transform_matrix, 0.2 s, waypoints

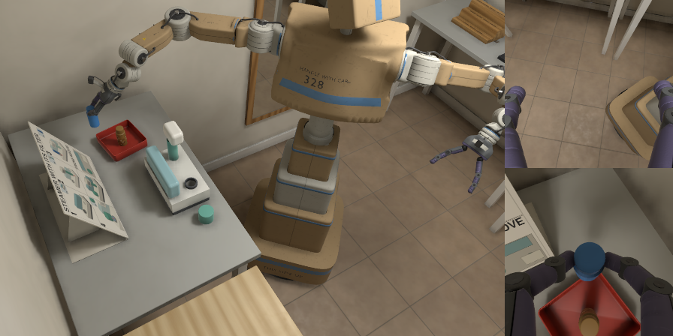R 282 -841 194, 19 -64 -74, -96 -29 0, 23, tips 0 -20 145, 0 20 146. L 270 449 270, 53 -42 -73, -54 -84 9, 126, tips 0 75 146, 0 -74 147. Base. Camera 1315 -55 1320, -64 -10 -76, -24 97 7
right matrix: 0.216 -0.957 0.192 0.282 -0.710 -0.289 -0.642 -0.841 0.670 0.002 -0.742 0.194; gripper: 0.023; thumb: 0.000 -0.020 0.145; index: 0.000 0.020 0.146
left matrix: 0.649 -0.543 0.533 0.270 -0.352 -0.835 -0.422 0.449 0.675 0.086 -0.733 0.270; gripper: 0.126; thumb: 0.000 0.075 0.146; index: 0.000 -0.074 0.147
base: 0.000 0.000 0.000

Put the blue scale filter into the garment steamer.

right matrix: 0.307 -0.912 0.274 0.319 -0.679 -0.411 -0.608 -0.804 0.667 0.001 -0.745 0.211; gripper: 0.008; thumb: 0.000 0.004 0.134; index: 0.000 -0.016 0.127
left matrix: 0.648 -0.543 0.533 0.269 -0.351 -0.835 -0.423 0.449 0.675 0.087 -0.732 0.270
